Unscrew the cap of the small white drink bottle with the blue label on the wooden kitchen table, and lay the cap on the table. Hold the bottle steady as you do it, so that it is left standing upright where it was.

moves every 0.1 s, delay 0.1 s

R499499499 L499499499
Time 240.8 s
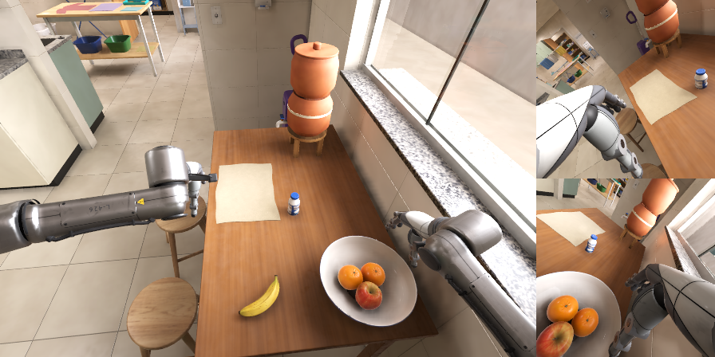C544 R593659355500600500491500600104t509490633i525612635m507613635r489613631e620627247 L451638381500600500510500400104t509510633i525388635m507387635r489387631e379581305

R495494504500502500500t501503501i500497501m500496500r500496500 L503497502501499498500t501496501i500504501m500504500r500504500
R489488511500504500500t501507501i500493501m500493500r500493500 L509494506502498495500t501493501i500507501m500507500r500507500
R480480521500507500500t502510500i500490500m500490500r500490500 L516490512503497491500t502490500i500510500m500510500r500510500
R473473529500509500500t502511500i500490500m500489500r500489500 L522487517503497488500t502490500i500510500m500511500r500511500
R469469533500510500500t502509500i500491499m500489500r500489500 L526486519504496486500t502491500i500509500m500510500r500510500
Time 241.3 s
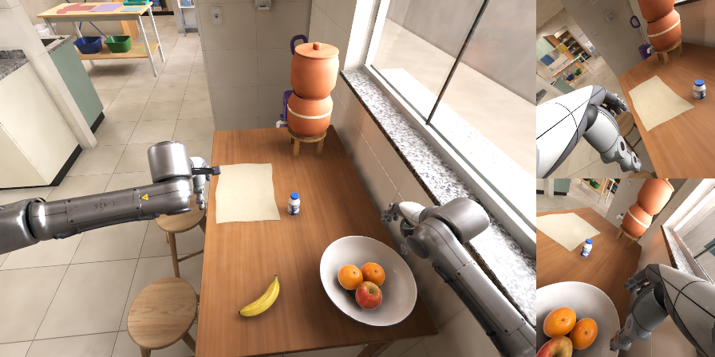C544 R586652363500600500500500600085t510500634i525601636m507602635r489603631e615629259 L457634387511599503513502401085t510499634i525399636m506398635r489397631e382583307

R468468534500511500500t501509500i500491500m500489500r500489500 L527485520504495486500t500492501i500504501m500504500r500505500
R468469533500511499500t502510500i500490500m500490500r500495500 L528485519505495485500t500499500i500499500r500501500e517510508
R468469533500511499500t501503500i500495500m500495500r500495500 L528486518505496485500t500499500i500501499m500502500r500501500e517509508
R468469534501511500500t501503500i500496500m500496500r500496500 L528487519505496485500t500493500i500503500m500503500
R467469535501511500500t500503500m500499500 L528488519505495486500t501479498i499510500m500507499
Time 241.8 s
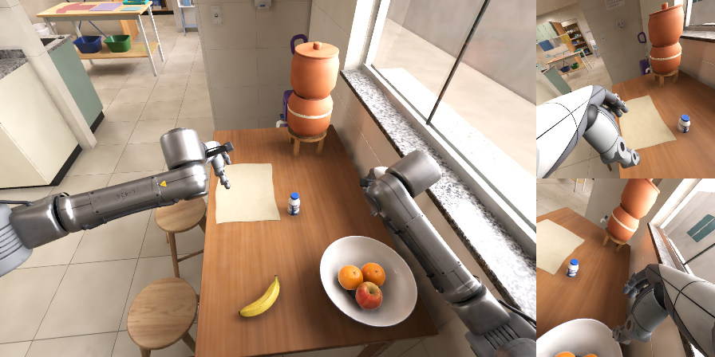C544 R572638379500600500518500598064t512510634i525590636m506590635r489592631e603629281 L472628396533594511521504402075t511494634i525403636m506403635r489403631e389587309

R467470535500511500500t501514499i500493499m500496499 L529489519505495486500t500501500i500500499m500501500r500501500
R467471535500511499500t500501500i500499500m500499500 L529490520505495485500i500499499m500499500
R467472534500511499500t500499500 L529491520505495485500
R467472534501511500500 L530492519505495486500e529515505
R467473535501511500500m500501500 L531494519505495486500e531515505
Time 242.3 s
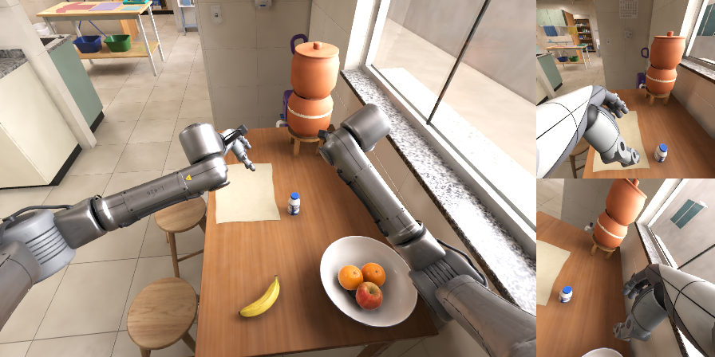C544 R555624398500600499537501593057t513514634i525588636m506588635r489589631e585621307 L488622407554581521530504405072t511493634i525405635m506405635r489404631e401595312

R467475536501511500500t500499500 L531496519505495485500
R466477537501511500500 L531500519505495485500
R465478537501511500500 L531502520505495486500
R466482536501510499500 L530507518505495486500
R468487534501510499500 L527512515505495487500
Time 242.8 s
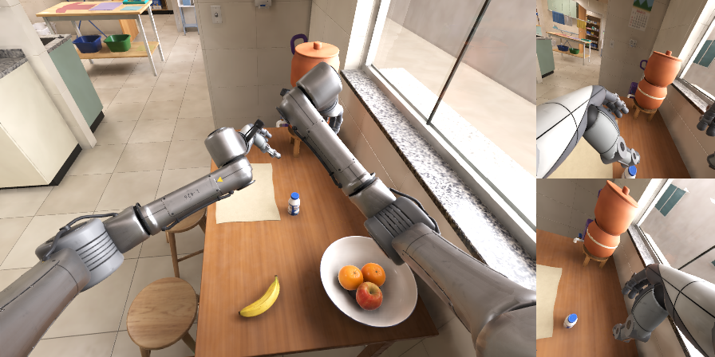C544 R538612418500600499555501583059t512513634i525588636m506589635r489589631e564605326 L505621419571564531539502408073t511494634i525405635m506405635r489404631e419603313

R473493528501508500500 L521515510504496489500
R478497522502506500500 L515514506504497491500
R487500513502504500500 L508511502503498494500e519509495
hold
R500501499
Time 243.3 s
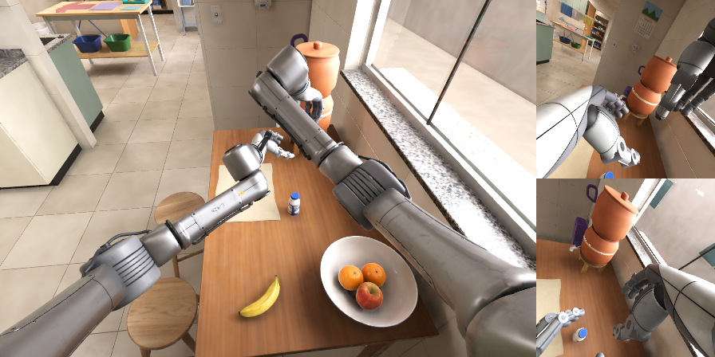C544 R527609430501600499565500576059t512513634i525588636m506589635r489589631e547589335 L514628424578550537543500410073t511494634i525405635m506405635r489404631e434612309

L500499498500499500500
hold
hold
hold
L500498498
R499498497 L500497497
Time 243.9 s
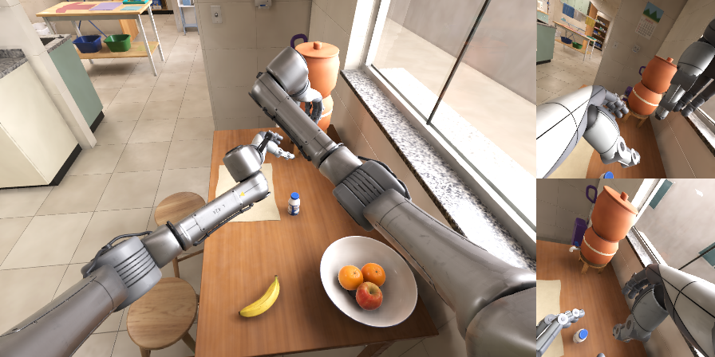C544 R527610430500600500565500576059t512513634i525588636m506589635r489589631e547589335 L514628424578550538544500410073t511494634i525405635m506405635r489404631e435612309

hold
R500498497
hold
hold
hold
R500501498 L499501498
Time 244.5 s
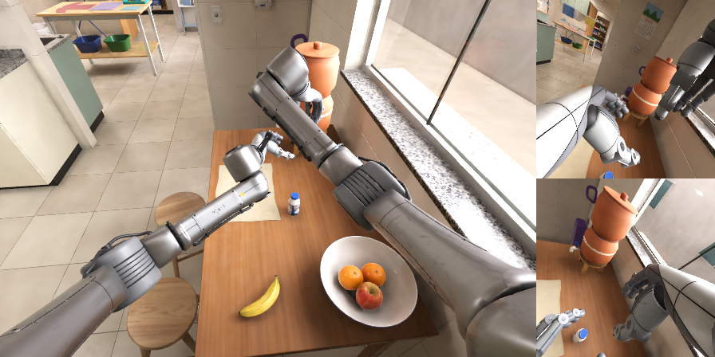C544 R527610430500600500565500576059t512513634i525588636m506589635r489589631e547589334 L514627423578550538544500410073t511494634i525405635m506405635r489404631e435612309

R500506498e500502502 L499506498e502504502
R499511498e500507503 L500511498e502510503
R500515499e499512503 L500515499e502515503
R500518499e497516502 L500518499e502518502
R500523498e497519501 L499523499e503521501
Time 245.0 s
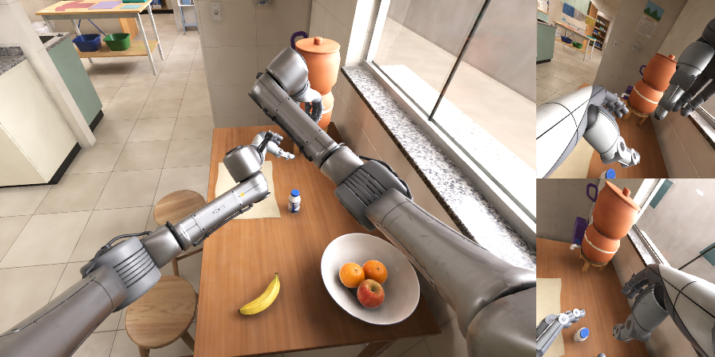C544 R527610430500600500565500576059t512513634i525588636m506589635r489589631e548588335 L514628423578550538544500410073t511494634i525405635m506405635r489404631e434611309

R500526498e497521500 L500526498e505522500
R500523498e498519501 L500523498e504520501
R500520498e498518501 L500520498e503519502
R500519498e497517502 L499519499e502519502
R500520499e497518501 L500520499e503520502
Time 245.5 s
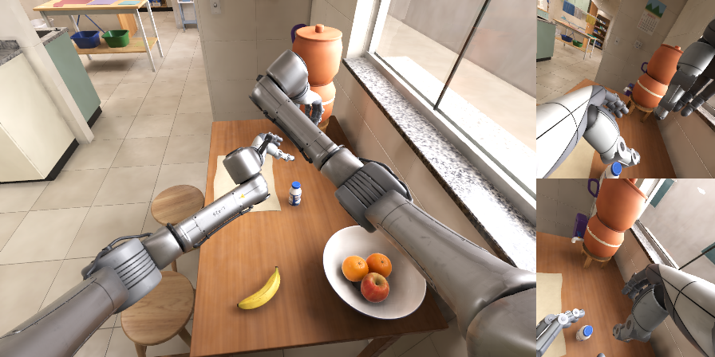C544 R527611430500600500565500576059t512513634i525588636m506589635r489589631e548588334 L514629423578550538544500410073t511494634i525405635m506405635r489404631e435612309

R500521499e497518501 L500521499e503520502
R500520498e497518501 L500519499e502519502
R500520498e498518501 L499520498e502519502
R500519498e498517501 L499519498e502519502
R500519498e497517502 L500520498e503519502
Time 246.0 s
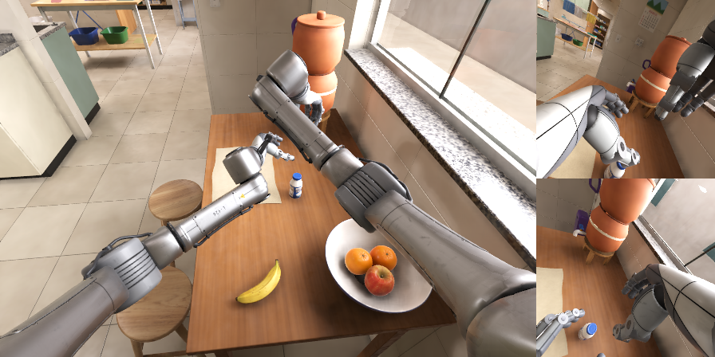C544 R527612430500600500565500576059t512513634i525588636m506589635r489589631e548589334 L514629423578550538544500410073t511494634i525405635m506405635r489404631e435612309

R500519498e497517502 L500518499e503519502
R500520499e497518501 L500520499e503520502
R500520499e497518502 L500520499e502520502
R499521498e498519501 L500521499e502520502
R499521498e498519501 L499521499e502520501
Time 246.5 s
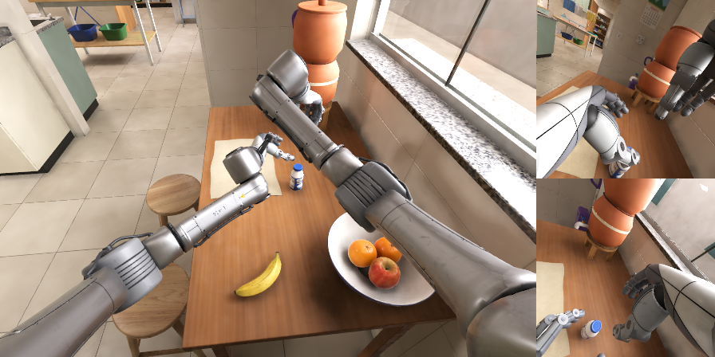C544 R527611430500600500565500576059t512513634i525588636m506589635r489589631e548588335 L514629424578550538544500410073t511494634i525405635m506405635r489404631e435611309

R500520498e498518501 L499520498e502520501
R500519499e497518501 L500520498e502519501
R500519499e497517501 L500519499e502519502
R500521498e498519501 L500520499e503520502
R500520498e498519501 L500520499e502520502
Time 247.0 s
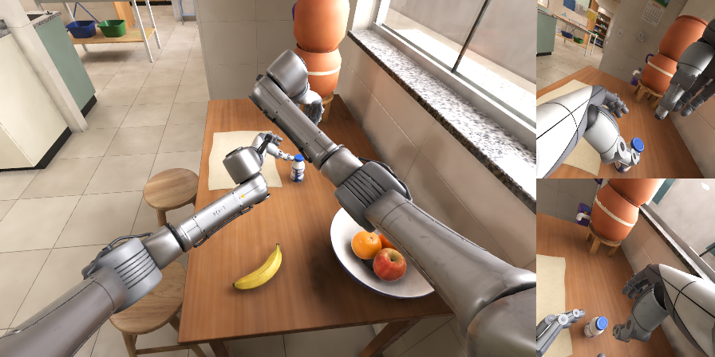C544 R527611430500600500565500576059t512513634i525588636m506589635r489589631e548588335 L514629424578550538544500410073t511494634i525405635m506405635r489404631e435611309

R500520498e498519501 L500520498e502520502
R500520499e498518501 L500520499e502520501
R500520499e498518501 L500520499e502520501
R500519499e497518501 L500519499e502520502
R500516498e498517502 L499516499e500519502
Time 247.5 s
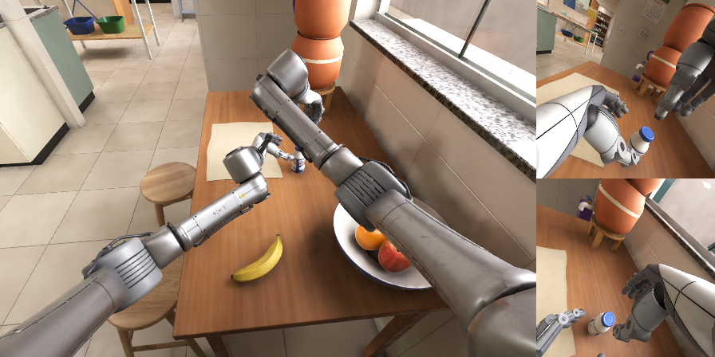C544 R527611430500600500565500576059t512513634i525588636m506589635r489589631e548588335 L514629424578550538544500410073t511494634i525405635m506405635r489404631e435611309

R500512498e498514502 L499512498e500516503
R500507498e498508502 L500507498e501509502
hold
L500501499
R500500499
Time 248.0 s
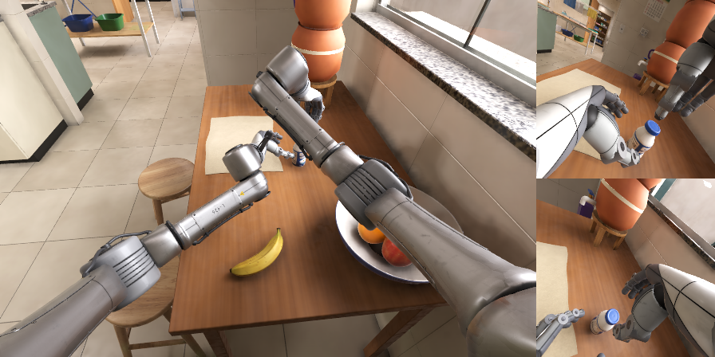C544 R527609430500600500565500576059t512513634i525588636m506589635r489589631e548589335 L514627424578550538544500410073t511494634i525405635m506405635r489404631e434612310

hold
L500499499
L501499499i500503500m500501500r500502500
R500500498 L507502501t501497499i500506500m500505500r500505500
R500501498 L514507504i500506500r500505500
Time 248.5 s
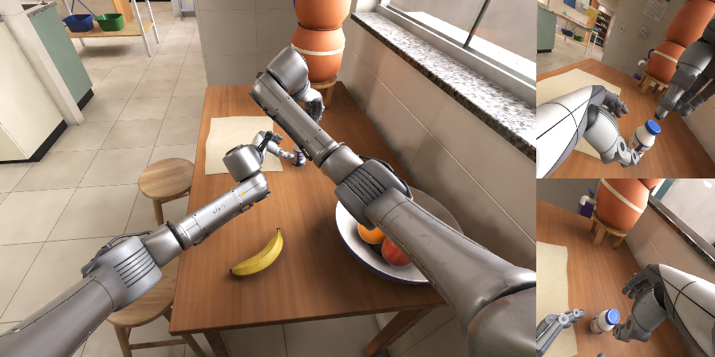C544 R527610430500600500565500576059t512513634i525588636m506589635r489589631e548589335 L514628424578550538544500410072t511494634i525406635m506405635r489405631e435612310

R501502498 L518510506t501497499i500506500m500505500r500505500
R501503498 L518510506t501495500i500505500m500505500r500505500
R500504498 L517509507t501494500i500505500m500505500r500505500
R499503498 L516509507i500505500m500505500r500505500
R500503498 L514508505t501495500i500504500m500505500r500505500e523491505
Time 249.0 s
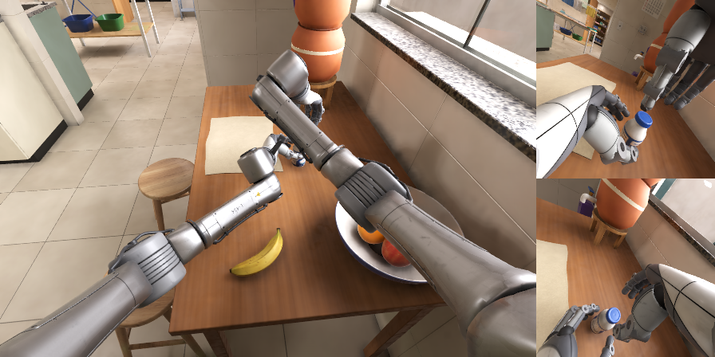C544 R527612430500600500565500576059t512513634i525588636m506589635r489589631e548590335 L523633428578550538543500410056t513486633i525415635m506413635r489413631e446611311

R500503498 L510506503t501496500i500504500m500505500r500505500e516491505
R500503498 L505503501t501496500i500504500m500505500r500505500
R499503498 Lt501496500i500504500m500505500r500505500
R499503498 Lt501496500i500504500m500505500r500505500
R500503498 Lt500497501i500504500m500505500r500505500
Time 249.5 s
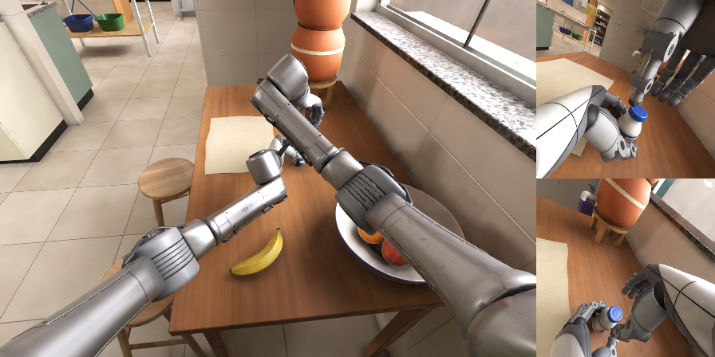C544 R527614430500600500565500576059t512513634i525588636m506589635r489589631e548591334 L527636429578550538544500410043t514480633i524421635m506421635r489420631e453608312

R500503499 Lt500497501i500504500m500505500r500505500
R500503499 Lt500497500i500504500m500505500r500505500
R499502499 Lt500495499i500501500m500501500r500504500
R499501498 Lt501482496i499507498m500503498
R500500498 Lt503471492i499514496m500507497
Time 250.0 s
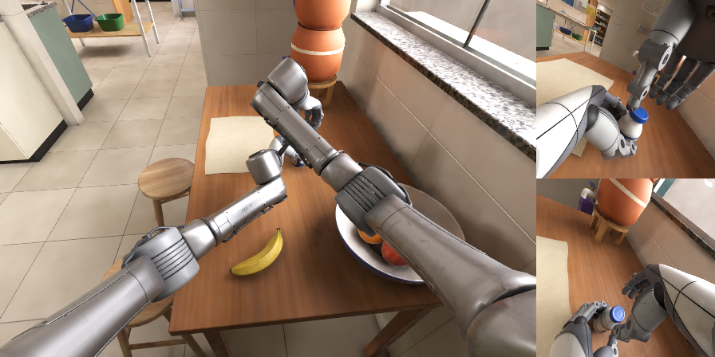C544 R527616430500600500565500576059t512513634i525588636m506589635r489589631e548592334 L527636429578550538544500410037t514478634i525425635m506425635r489427631e453608312

Lt503468490i499517495m500509496r500505499
Lt503468490i499518495m500511497
Lt503469491r500506498
Lt503469491
Lt503469490
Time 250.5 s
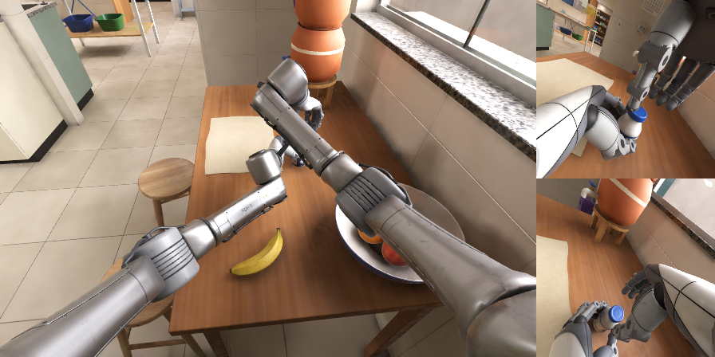C544 R527616430500600500565500576059t512513634i525588636m506589635r489589631e548592334 L527636429578550538544500410034t514476634i525426635m507425635r489428631e453608312

Lt503468490r500504499
Lt503468490
Lt503468490
Lt503468490
R499500499t500501500i500499500m500499500r500499500 Lt503468490
R499505498t501505500i500495500m500495500r500495500 Lt503468490
R499511497 Lt503468490
R499514497t501505500i500495500m500495500r500495500 Lt503468490
R499512498t501504500i500495500m500495500r500495500 Lt503468490
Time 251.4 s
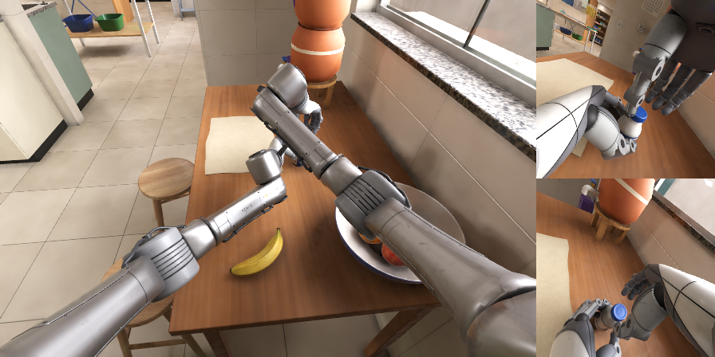C544 R527619429500600500565500576051t513517634i525584636m506585635r489585631e548593333 L527636429578550538544500410034t514476634i525426635m507425635r489428631e453608312

R499509498t501504500i500495500m500495500r500495500 Lt503468490
R499505498i500494500m500495500r500495500 Lt503468490
Rt501503500i500494500m500495500r500495500 Lt503468490
R500499499t501503500i500494500m500495500r500495500 Lt503468490
Rt501504500i500494500m500495500r500495500 Lt503468490
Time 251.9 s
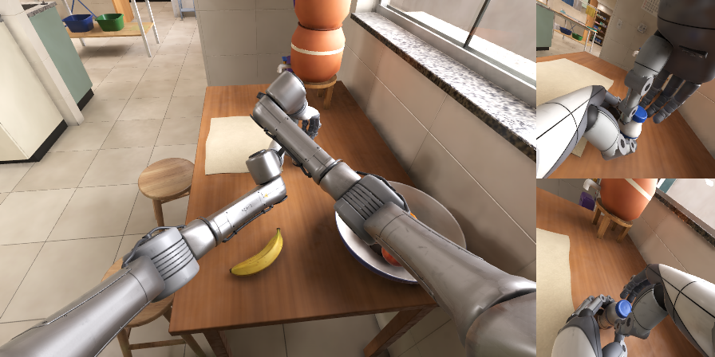C544 R527623429500600500565500576038t514522634i525576636m506577635r489578631e548595332 L527636429578550538544500410034t514476634i525426635m507425635r489428631e453608312

Ri500494500m500495500r500495500 Lt503468490
Rt501504500i500494500m500495500r500495500 Lt503468490
Ri500494500m500495500r500495500 Lt503468490
Rt500499500i500499499m500498500r500495500 Lt503468490
Rt501510498i499493498m500498499r500494500 Lt503468490
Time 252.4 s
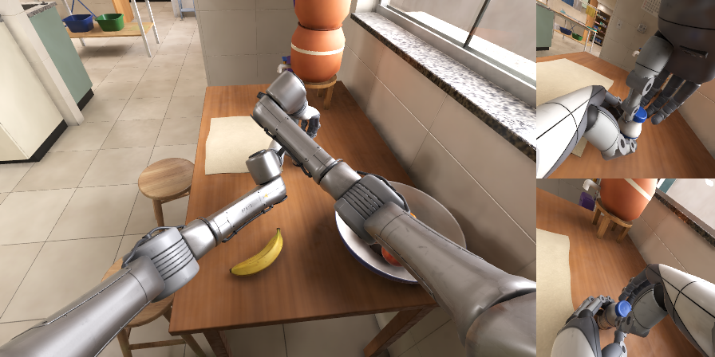C544 R527623429500600500565500576028t514525634i525569636m506571636r489569631e548595332 L527636429578550538544500410034t514476634i525426635m507426635r489428631e453608312

Rt502523494i498487496m500495498 Lt503468490
Rt503533489i498482494m500492497 Lt503468490
Rt503531489i498482493m500491496 Lt503468490
Rt503531489i497479492m500489495r500498500 Lt503468490
Rt503530490m500488496 Lt503468490
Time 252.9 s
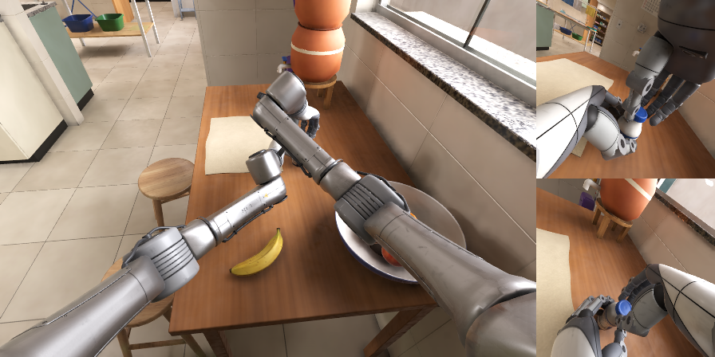C544 R527623429500600500565500576024t515529633i526568636m507571635r489565631e548595332 L527636429578550538544500410034t514476634i525426635m507426635r489428631e453608312

Rt503530490 Lt503468490
R500498498500496500500t503531489i497480493 Lt503468490
R500498498500492500500t503531489m499489496 Lt503468490
R500499498500489500500t503531489 Lt503468490
R499499499500487500500t503531489 Lt503468490
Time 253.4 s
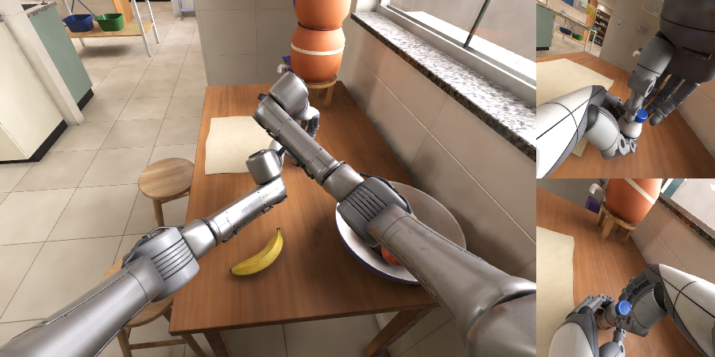C544 R527623429501600500559499581025t515529634i525568636m506570636r489563631e550596331 L527636429578550538544500410034t514477634i525426635m507426635r489428631e453608312

R500499499500485500500t503531489 Lt503468490
R500498498500483501500t503530489i498479492 Lt503467490
R500498498500482501500t502530489 Lt503467489
R500498498500481500500t502530489 Lt503467489
R499498499499480500500t502530489 Lt503467489
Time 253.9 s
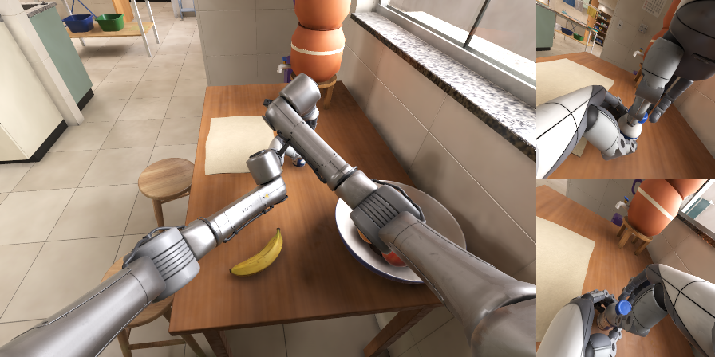C544 R527623429500600500535499594024t515529634i525569636m506570636r489563631e556600330 L527636429577550539545500411034t514477634i525427635m506426635r489429631e453608312

R499498499499480500500t502530489 Lt503467489
R500498499500480501500t502530489 Lt503467489
R500498498500481501500t502530489e517498500 Lt502468489
R500498498500487501500t502530489 Lt502468490
Rt502530489 Lt502468490
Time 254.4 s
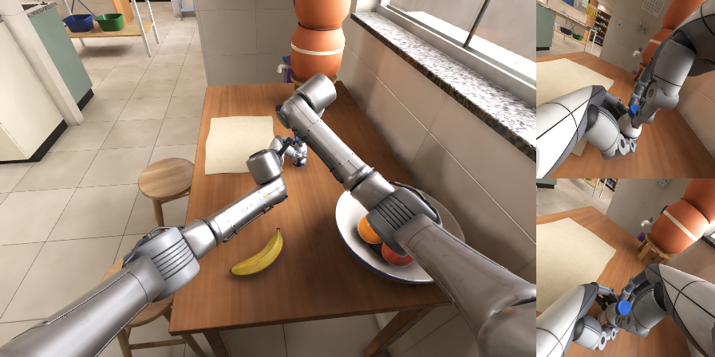C544 R526623429501600500501500600024t515529634i526568636m506570636r489563631e564601329 L527636429578550538544500410034t514476634i525427635m507426635r489429631e453608312

Rt502530489 Lt502468490
Rt502530489 Lt502468490
Rt502530489 Lt502468490
Rt502530489 Lt502468490
R500498499t502530489 Lt502468490
Rt502530489 Lt502468490
Rt502530489 Lt502468490
